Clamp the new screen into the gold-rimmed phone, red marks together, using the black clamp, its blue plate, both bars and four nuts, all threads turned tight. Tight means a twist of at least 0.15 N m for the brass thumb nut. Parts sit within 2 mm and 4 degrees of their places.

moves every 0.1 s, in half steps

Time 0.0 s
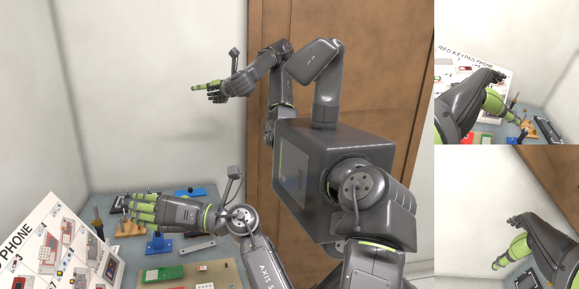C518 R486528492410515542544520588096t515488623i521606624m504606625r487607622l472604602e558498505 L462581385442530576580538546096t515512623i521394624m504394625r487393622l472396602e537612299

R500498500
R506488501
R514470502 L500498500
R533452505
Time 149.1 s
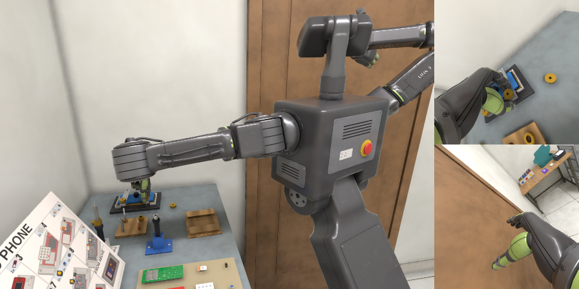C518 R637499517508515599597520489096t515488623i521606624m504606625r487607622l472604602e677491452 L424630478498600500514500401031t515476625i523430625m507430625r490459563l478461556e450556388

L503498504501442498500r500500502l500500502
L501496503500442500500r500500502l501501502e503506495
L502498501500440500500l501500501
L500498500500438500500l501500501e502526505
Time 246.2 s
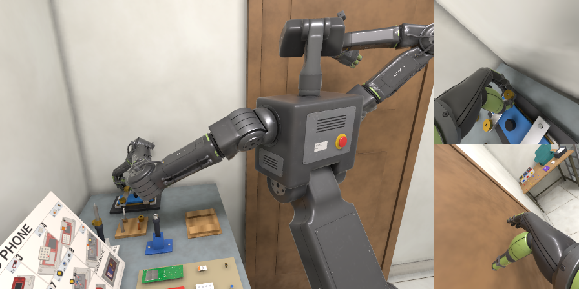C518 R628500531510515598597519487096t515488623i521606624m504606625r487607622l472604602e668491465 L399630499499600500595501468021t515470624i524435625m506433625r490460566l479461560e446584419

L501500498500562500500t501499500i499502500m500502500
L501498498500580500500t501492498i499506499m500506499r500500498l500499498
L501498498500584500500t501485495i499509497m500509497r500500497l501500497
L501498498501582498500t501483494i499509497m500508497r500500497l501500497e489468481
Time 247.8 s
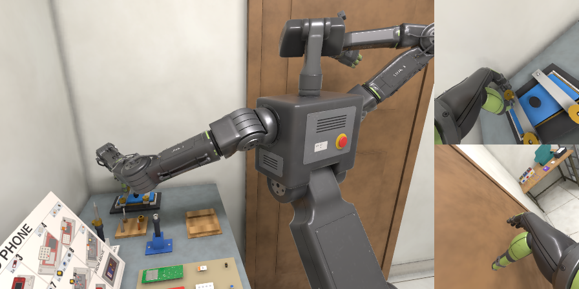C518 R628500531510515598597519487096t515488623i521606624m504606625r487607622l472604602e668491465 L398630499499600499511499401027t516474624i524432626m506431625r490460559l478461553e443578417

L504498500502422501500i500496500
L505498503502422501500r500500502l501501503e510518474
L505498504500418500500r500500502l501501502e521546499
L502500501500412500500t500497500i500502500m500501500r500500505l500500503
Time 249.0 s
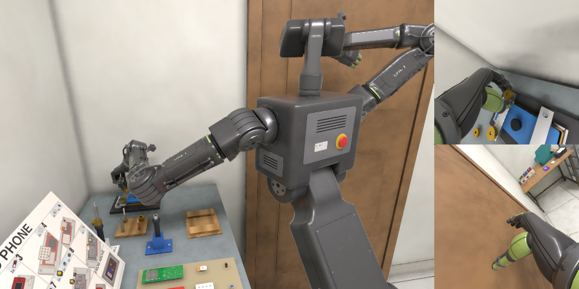C518 R628500531510515598597519487096t515488623i521606624m504606625r487607622l472604602e668491465 L399630499499600499582501442018t516469624i524437625m506434625r490460564l478461558e447586415

L501498498501590498500r500500497
L501498498501590498500t501483494i499510497r500500497l501499498
L500498500500586500500m499509497r500500497l501500498
L500498500500582500500t500484495r500500497l500500498
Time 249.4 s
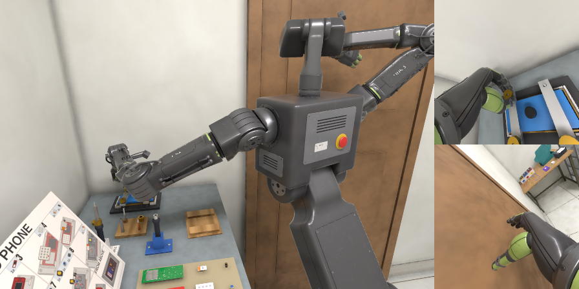C518 R628500530510515598597519487096t515488623i521606624m504606625r487607622l472604602e668491465 L399630499498600499531500405017t516468624i525437625m506435625r490460561l479460555e445581412

L499498502501584498500i498509497r500500497l500500498
L499498502501586498500
L501496503502576501500t499483494r500499498l500499498
L501496503502560501500
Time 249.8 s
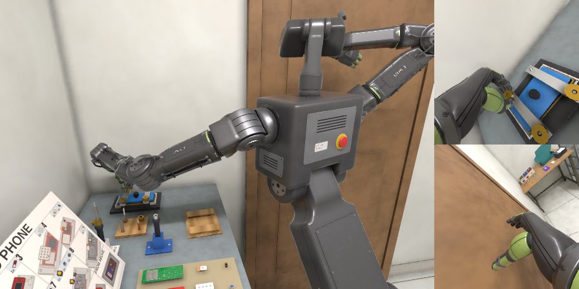C518 R628500531510515598597519487096t515488623i521606624m504606625r487607622l472604602e668491465 L398631499498600500474500403017t517469624i524438625m505435625r491460558l479460553e444580425

L500496504503536499500
L500496504501514498500t498483495r499499499l500499499
hold
hold
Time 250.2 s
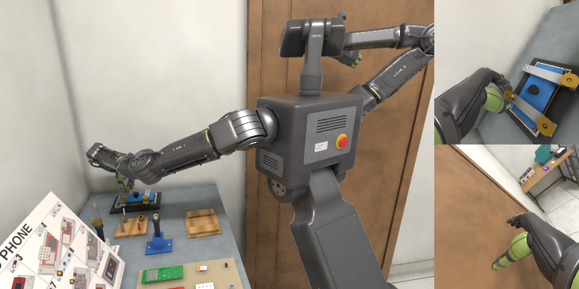C518 R628500530510515598597520487096t515488623i521606624m504606625r487607622l472604602e668491465 L398631499499600501463500407017t517469624i524438625m505436625r490459557l478458552e444578431

L503496504t497482494i498507498m501507498r500499499l500500499
Le496490494
L500496504e493478492
L500496504e492478494
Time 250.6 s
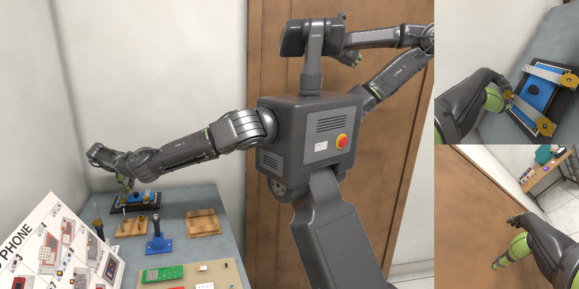C518 R628499530510515598597519487096t515488623i521606624m504606625r487607622l472604602e668491465 L398631499499600500463500407017t517469624i524438625m506435625r490458556l478458551e443576430

Lt496483494r500499500e492480494
Le491476496
Le494476495
Le495478497
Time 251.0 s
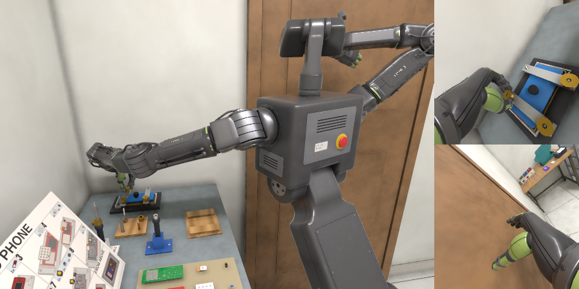C518 R628499530510515598597520487096t515488623i521606624m504606625r487607622l472604602e668491465 L399631499499600500463500407017t516469624i523438625m506435625r490457556l478459551e441571429

Le494478499
Le496478500
L498494504e495478502
L498494504501500503500e494476499
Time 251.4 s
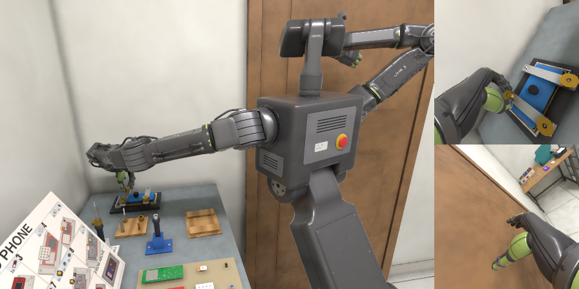C518 R628500530510515598597519487096t515488623i521606624m504606625r487607622l472604602e668491465 L399631499499600500463500407017t516469624i523438625m506435625r490457556l478459551e440567429

Le493474501
hold
Le495482506
hold
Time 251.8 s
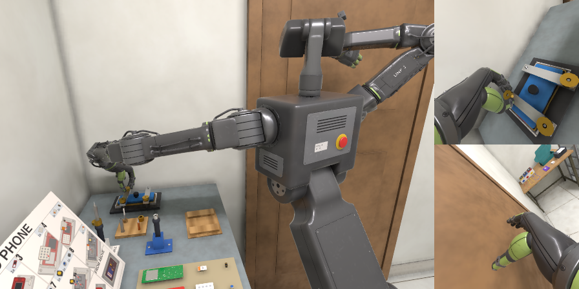C518 R628500530510515598597520487096t515488623i521606624m504606625r487607622l472604602e668491465 L399631499499600500463500407017t516469624i523438625m507435625r490457556l478459551e439563429

hold
hold
L498494504500482500500t496484495i499506498m500507497
L498496504500462500500t498493498i500503499m500503499
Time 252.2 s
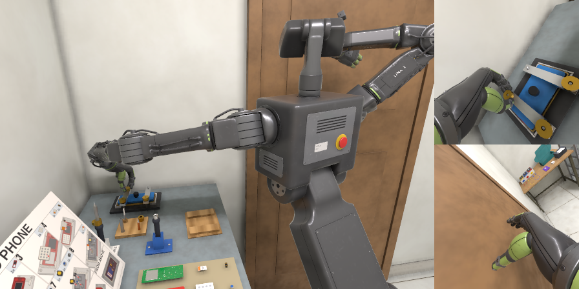C518 R628500531510515598597520487096t515488623i521606624m504606625r487607622l472604602e668491465 L399631499499600500471500404018t515469624i524438625m507435625r490457556l478459551e439561427

L498496504500444500500t501500500i500499500m500499500
L496496503500430500500t501502500i500497500m500498500e495468449
L499496502500430500500t501504500i499496500m500496500
L504496502502440501500t501506500i499494500m500495500r500502502l500501501
